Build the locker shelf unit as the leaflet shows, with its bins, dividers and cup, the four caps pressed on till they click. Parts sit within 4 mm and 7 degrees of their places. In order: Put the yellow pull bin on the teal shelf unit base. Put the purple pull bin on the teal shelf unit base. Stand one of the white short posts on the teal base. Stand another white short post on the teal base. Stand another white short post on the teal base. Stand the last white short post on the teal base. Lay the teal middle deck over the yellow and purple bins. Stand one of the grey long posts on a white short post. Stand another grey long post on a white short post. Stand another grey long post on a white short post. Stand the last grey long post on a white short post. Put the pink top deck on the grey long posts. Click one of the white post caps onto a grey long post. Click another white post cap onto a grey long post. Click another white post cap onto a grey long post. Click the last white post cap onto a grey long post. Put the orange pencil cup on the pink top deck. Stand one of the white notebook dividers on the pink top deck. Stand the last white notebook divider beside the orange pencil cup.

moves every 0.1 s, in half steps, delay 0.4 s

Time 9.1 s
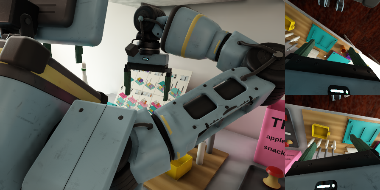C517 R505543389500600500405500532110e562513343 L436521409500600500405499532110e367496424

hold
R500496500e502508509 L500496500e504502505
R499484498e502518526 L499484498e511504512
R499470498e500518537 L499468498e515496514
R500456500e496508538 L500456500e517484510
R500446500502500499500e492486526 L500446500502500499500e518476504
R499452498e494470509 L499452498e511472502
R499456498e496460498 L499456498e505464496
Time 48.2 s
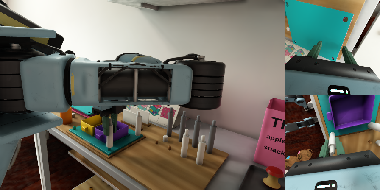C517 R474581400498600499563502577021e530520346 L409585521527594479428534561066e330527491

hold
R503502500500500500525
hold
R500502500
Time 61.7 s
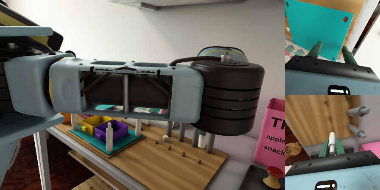C517 R553569390501600501564499577021e530516317 L409585521526594478428534561066e330527491

R396496581500498500500e499484576
R396500581e495488584
R396500581500500500500e490490590
R396500581e484490595
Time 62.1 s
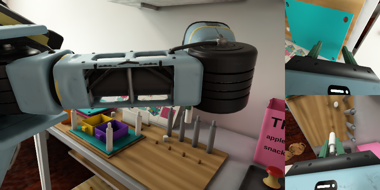C517 R542554399500600500564500577021e530511326 L409585521526594479428534561066e330527491

R394500582e477486595
R396502581e467488602
R396500581e460490600
R396500581e451492602
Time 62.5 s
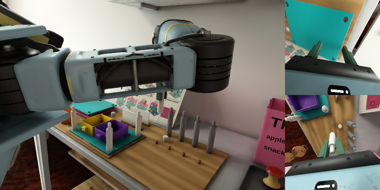C517 R517553419500600500563500577021e529508344 L409585521526594478428534560066e330527491

R396500581e443490598
R396500578
R396510578
R401532575
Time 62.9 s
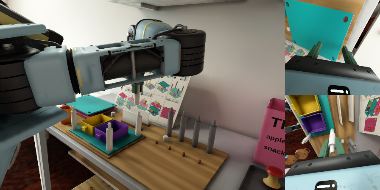C517 R494553436499600500564501577021e523505365 L409584521526594479428534561066e330527491

R418560564
R440590547502500499500
R466598528
R487582512
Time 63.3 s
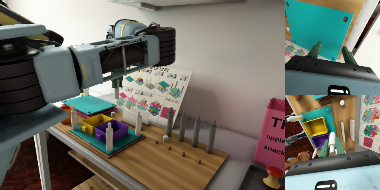C517 R471554453499600499563501577021e509504387 L409585521526594479428534561066e330527491

R500554503
R502524499
hold
hold
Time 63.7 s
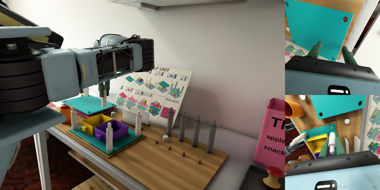C517 R457570464499600499563501577021e497513399 L409585521526594478428534561066e330527491

R497510502500498500500
R495520506
R494524505
R497522502
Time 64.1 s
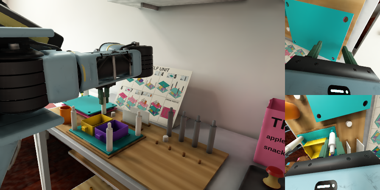C517 R456577464499600500564501577021e497516399 L409585521526594479428534561066e330527491

R500528500
R500532500
R502522499
hold
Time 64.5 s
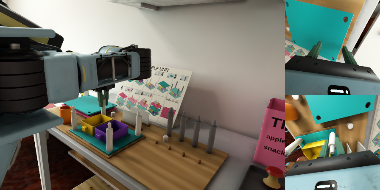C517 R455581465499600500563501578021e496518400 L409585521526594478428534561066e330527491

hold
R502508499500500500525
hold
hold
hold
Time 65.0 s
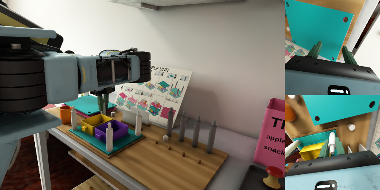C517 R455585465499600500563501578021e496521400 L409585521526594479428534561066e330527491

hold
hold
R500484500
R498460501
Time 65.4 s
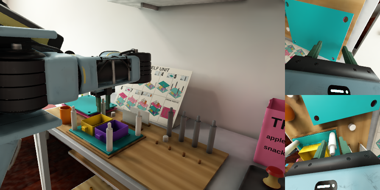C517 R455587465499600500563501578046e496522400 L409585521526594478428534561066e330527491

R500436503502490499500
R501418502505470496500
R498418511509450496520
R495434526512436493500
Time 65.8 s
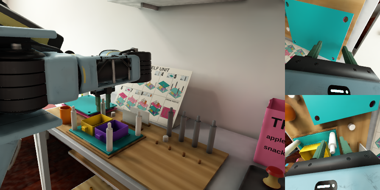C517 R455584465499600500563501578046e496521400 L409585521526594478428534561066e330527491

R487458542514430495500
R482476559515430496500
R479494561516430498500
R481508552517428500500
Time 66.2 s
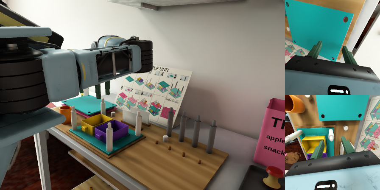C517 R455568467500600506540494592063e497512399 L409585521526594479428534561066e330527491

R484524542517428502500
R485538536516428505500
R484556529515430506500
R488574521513434508500
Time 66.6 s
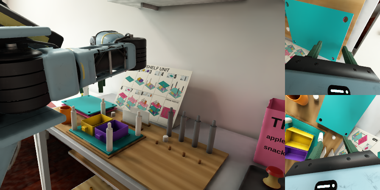C517 R451564479497598517489482598066e492511402 L409585521526594478428534560066e330527491

R491576512510446507500
R495564506506464505500
R497542502504480502500
R499518498501492502500
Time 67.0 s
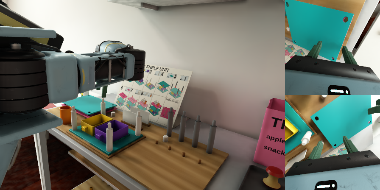C517 R448573486481595524443470576066e491519403 L409585521526594479428534561066e330527491

R502504499
hold
hold
R501522502 L502524499
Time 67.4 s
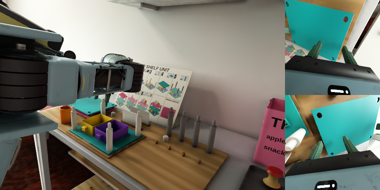C517 R447585487473593523428464560066e490529403 L409585521526594478428534561066e330527491

R502544503 L502548499
R501546502498502501500 L502548499
R501530502 L502530499501500502500
R500514500 L502516499
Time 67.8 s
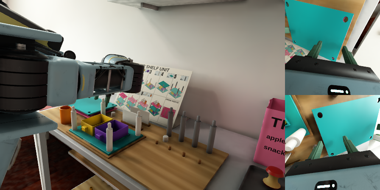C517 R447585487472593523428464559066e490530403 L409585521526594479428534561066e330527491

L500506500500500500500
R500500500
R500500500500500500478 L500500500500500500478
hold
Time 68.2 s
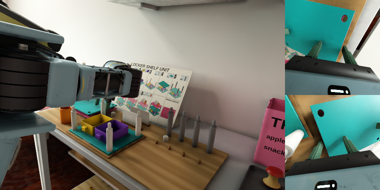C517 R448594487472593522429464560066e489534403 L409594520526594479428533561066e331531491

hold
hold
R497496502 L502498496
R497482502 L502482496
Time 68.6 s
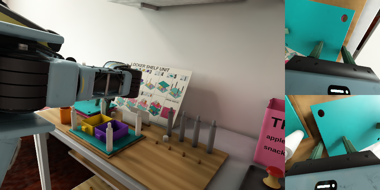C517 R448594487472593522429464560055e488534403 L409594521526594479428533561052e331531491

R497462502 L503462498
R496436501 L505436496e497470502
R496418498 L504420495
R500408493 L509408488
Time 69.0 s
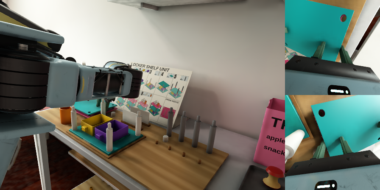C517 R448594487472593522429464560047e489534403 L409594521526594479428534560046e331531491

R504410482 L513410478
R517428460e547458470 L528426454
R531454434 L540452430
R539476418 L548476414e510488503
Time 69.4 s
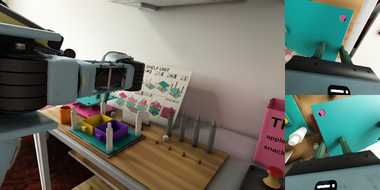C517 R448580487472593522429464560046e491528403 L409580521526594479428533560046e330526491

R541490414 L550490410e515492504
R541498414 L549496408e521496504
R541500414 L549498408e526502505
R541500414 L550498407e535500506
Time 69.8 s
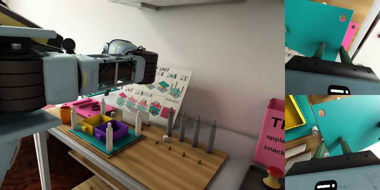C517 R454567476473593523428464560046e500520396 L414567510526594479427533560046e330521491

R541500412 L550500407e540498507
R541498412 L550498407e548498507
R542498413 L550498407e552498506
R543498415500498500500 L549498408e554496505
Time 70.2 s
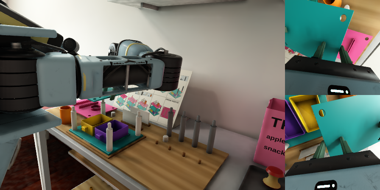C517 R462567460473593523428464560046e515520381 L423566494526594479427533560045e333520492

R542500413 L549500408497502500500e562498503
R542500413 L549500408e570498500
R540502417 L548502411
R532510433 L539510428
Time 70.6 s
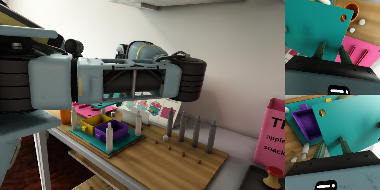C517 R473567439473593523428464560046e525520362 L434567473526594479428533560045e342520493

R520518453 L527518447
R508512477 L516514471
R501504494
hold
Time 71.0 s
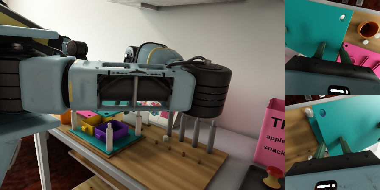C517 R483567421473594523428465560046e530521341 L443567455526594479428533561045e355520494

hold
R497502502 L504500495499498498500
R498506501501498502500 L504504495
R497512502 L504512495
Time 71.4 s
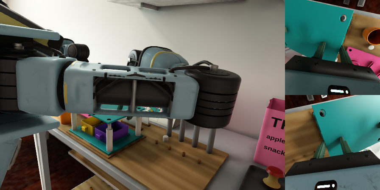C517 R485569416473594522428465560046e531522334 L445570450526594478428533561045e361521493

R497516502 L502518496
R495520504 L502520496
R495520504 L503520498
R496522501 L503522498
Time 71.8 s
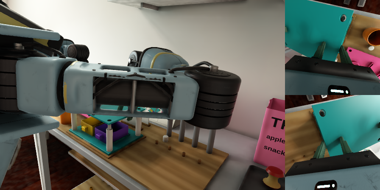C517 R485570416473594522428465559045e531523333 L446571450526594479427534560045e361521493

R496522501 L505522496
R496516501 L503514498
L503506498
R497506502500498500500
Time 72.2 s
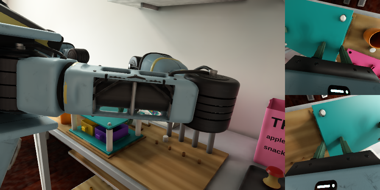C517 R485574416473594522427465559045e531525333 L445575450526594479427534560045e361524493

hold
hold
R500504500 L500504500
R502504499500500500521 L497502502500500500521
R503502498
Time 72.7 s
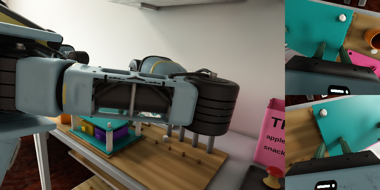C517 R485577416473593523427464559045e531526333 L445577450526594478428534560045e360525493

hold
R500500500
R500496500 L500496500
R500478500 L500478500e503480500
R503460500499502498500 L500462503501500502500
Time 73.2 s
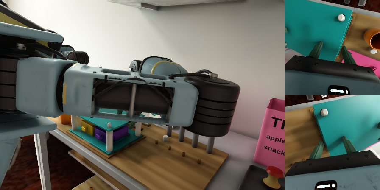C517 R486577416472593523428464559066e531526332 L445577450527594478428534560066e360526493

R515464506495514496500 L495468514504500505500
R531478514491528492500e500476520 L490486530505500506500
R566486531486538488500e500474527 L481502564507500510500
R596486545485544486478 L473512593508500511466
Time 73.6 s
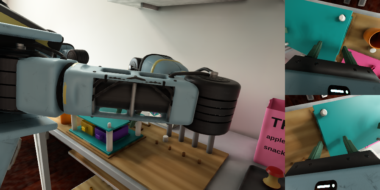C517 R486574416473593523427465559066e531525332 L445574450526594478428534560066e360524493

R613486550480550487500 L466518611510500513500
R618486551479556488500 L462524616511500514500
R621486551477558490500 L463524620514500515500e478494501
R614488549477554490500 L463528620514500515500e486494501
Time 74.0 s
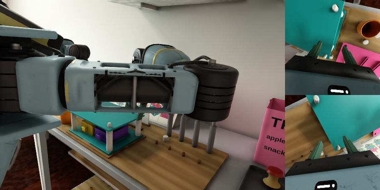C517 R493569419482596521438472573066e531520336 L443572457522596482426528561066e358520493

R590488540482540493500 L465532614514500515500e493500500
R562492529490524497500 L467540600514500515500e502508499
R534496515496512498500 L477544570511500512500e507512500
R512500503 L489542538509500508500e512512499
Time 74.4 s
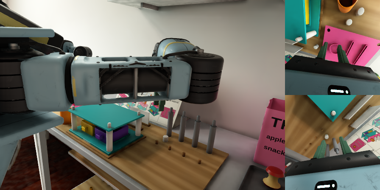C517 R521567431497600507475492596044e529517349 L434577486511599491424514563032e352520494

L495528514
L501506504
L500504500501500502500
hold
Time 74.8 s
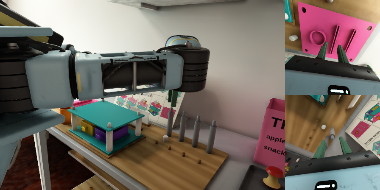C517 R533566437499600500491500600044e526514360 L428586504501600498423502564032e352521494

hold
R500526500
R500554500
R502570499
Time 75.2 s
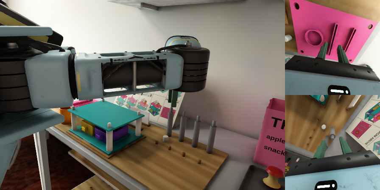C517 R533565436500600500491500600044e526514360 L428588505499600500423499564032e353523494

R503566500500498500500 L500500500
R500550500
R498530501502500499468
R500514500
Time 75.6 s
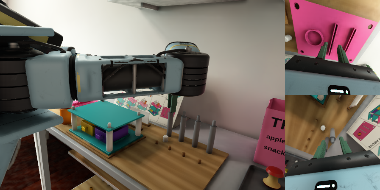C517 R533571436500600500491500600044e526517360 L428588505499600501423499564032e353522494

hold
hold
R500496500
R500478500
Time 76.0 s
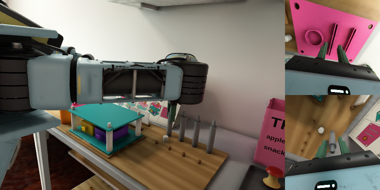C517 R533582436500600501490499599030e526522360 L428588505499600501423499564032e353522494

R500452500
R500426500500504500500
R497410500498510501500
R487400502498516501500e495446506
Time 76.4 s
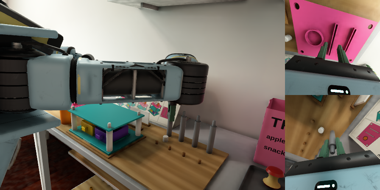C517 R533582436500600501490499600021e526522359 L428588505499600500423499564032e353522494

R468402501498520501500e494448502
R434420499500524500500
R403446498500528500500
R386472498498528501500
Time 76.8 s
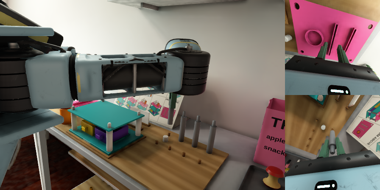C517 R533565436500600500495500600021e526516359 L428588505499600501423499564032e353522494

R379490499500526503500
R376498498500526503500
R375498497498526501500
R373498498498526501500e480484537
